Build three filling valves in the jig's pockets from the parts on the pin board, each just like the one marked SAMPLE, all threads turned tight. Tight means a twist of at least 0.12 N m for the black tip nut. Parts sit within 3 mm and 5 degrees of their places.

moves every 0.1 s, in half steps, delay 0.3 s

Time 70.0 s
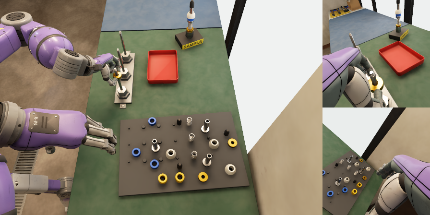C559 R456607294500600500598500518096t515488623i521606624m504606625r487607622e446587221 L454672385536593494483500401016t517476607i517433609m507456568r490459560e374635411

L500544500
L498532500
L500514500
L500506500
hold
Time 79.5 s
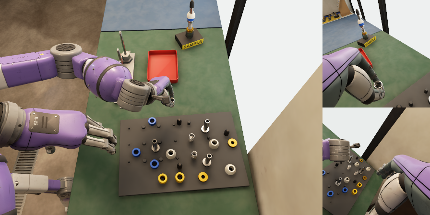C559 R456607294500600500598500518096t515488623i521606624m504606625r487607622e446587221 L500668359535594497483503401006t515469624i516440626m506456565r490458558e421639378

L412456545e441458569
L410454546e435440570
L410456546e428440565
L408462546e419450558
L411466548e411452552
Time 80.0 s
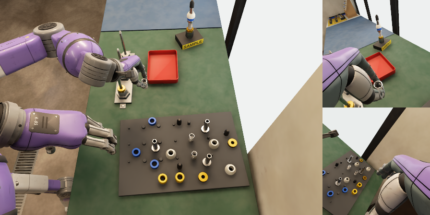C559 R456607294500600500598500518096t515488623i521606624m504606625r487607622e446587221 L477655371535594497483503401006t515469624i516440626m506455564r490458557e406633396

L414478545e408460544
L422488540
L440494530
L461498521
L480500512
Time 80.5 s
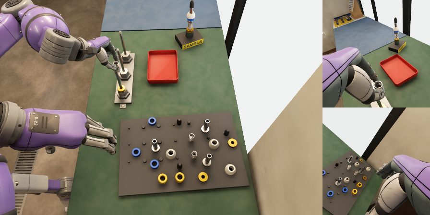C559 R456607294500600500598500518096t515488623i521606624m504606625r487607622e446587221 L454647382535594497483503401006t515469624i516440626m506455564r490458557e385620410

L491500506
L496500503
hold
hold
L508500499
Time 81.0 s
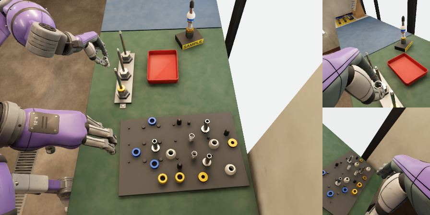C559 R456607294500600500598500518096t515488623i521606624m504606625r487607622e446587221 L446646386534594497483503401006t515469624i516440626m506455564r490458557e373618414

L516500499
L524502498
L526504498
L522504496
L516504497
L510512498
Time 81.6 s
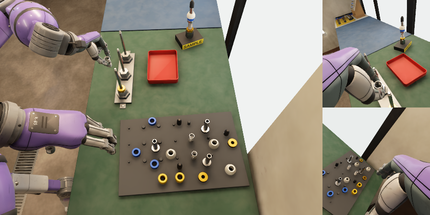C559 R456607294500600500598500518096t515488623i521606624m504606625r487607622e446587221 L449647386534594497483503401006t515469624i516440626m506455564r490458557e376619413

L502518500
L500520500
L500522500
L500528500
L500534500
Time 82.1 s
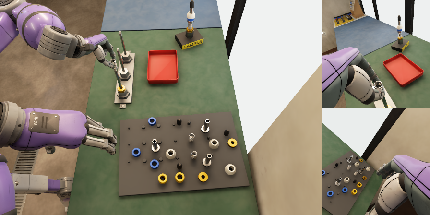C559 R456607294500600500598500518096t515488623i521606624m504606625r487607622e446587221 L453650386534594497483503401006t515469624i516440626m506455564r490458557e378620412

L500548502
L500564500
L498570500
L498568500e494514499
L500564500
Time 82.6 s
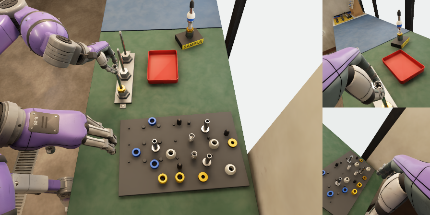C559 R456607294500600500598500518096t515488623i521606624m504606625r487607622e446587221 L453658386534594497483503401006t515469624i516440626m506455564r490458557e377623413

L500556500
L500544500
L500528500
L500514500
hold
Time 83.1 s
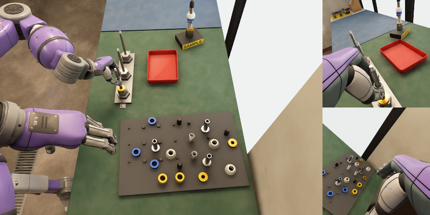C559 R456607294500600500598500518096t515488623i521606624m504606625r487607622e446587221 L453675386534594497483503401006t515469624i516440626m506455564r490458557e376628412

hold
hold
Lt501496499i501504499
Lt501500500i500501500
Lt500501500i500499500
L500496500t500502500i500498500
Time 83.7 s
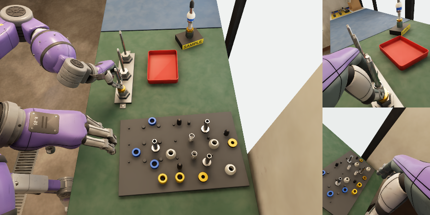C559 R456607294500600500598500518096t515488623i521606624m504606625r487607622e446587221 L453679386534594497483503401006t515469624i516440626m506455564r490458557e376629412

L500478500t500502500i500498500
L500456500t499503500i499497500
L500430500t500506500i499492500m500500502r500501503
L500412500t500504500m500503504r500501505
L502412500m500502505r500501506e507468503
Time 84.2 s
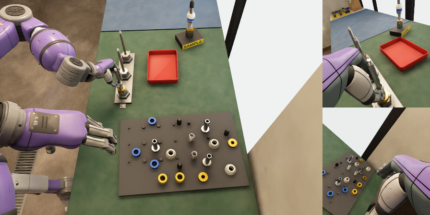C559 R456607294500600500598500518096t515488623i521606624m504606625r487607622e446587221 L453676386534594497483503401010t515472625i516438626m506455564r490458557e376628412

L504432497500502500500m500500503r500501505
L512458490500506500500m500500502
L525478478500512500500m500500502r500500502
L548494459500520500500m500500502r500500501
L568504444500528500500m500500502
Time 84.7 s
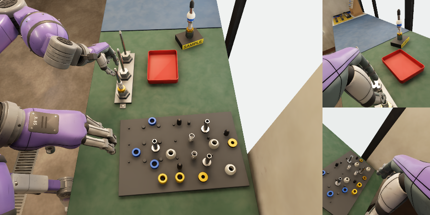C559 R456607294500600500598500518096t515488623i521606624m504606625r487607622e446587221 L453656385535594497482503402018t515476625i515430626m506457569r490460564e377622413

L578512434500532500500m500500502
L583516429500536500500m500500502e566512471
L582520431500536500500m500500502e560510470
L585520429500538498500m500499502e559512466
L585520429500536498500e556514462
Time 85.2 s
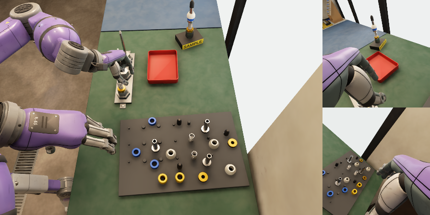C559 R456607294500600500598500518096t515488623i521606624m504606625r487607622e446587221 L468656372532594489461503408018t515476625i515430626m506457572r490460566e389624408

L587524428500536498500e556514458
L584524431500536498500
L583526429500536498500
L585526429500536500500
L584526431500536498500
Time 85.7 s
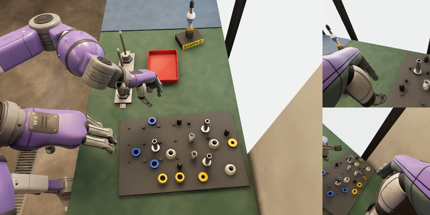C559 R456607294500600500598500518096t515488623i521606624m504606625r487607622e446587221 L490662353527594479433503426018t515476625i515430626m506457574r490460566e405627398

L585526429500536498500e550504439
L584528431500536498500
L584524431500534498500
L575524439498532498500
L557518452498524498500
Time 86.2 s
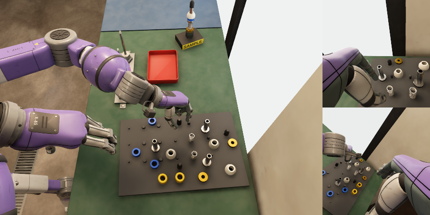C559 R456607294500600500598500518096t515488623i521606624m504606625r487607622e446587221 L512669334518594472413502451018t515476625i515430626m506457574r490460566e419630384

L541516467500518498500
L525510482500510498500
L515504491500504498500
hold
hold
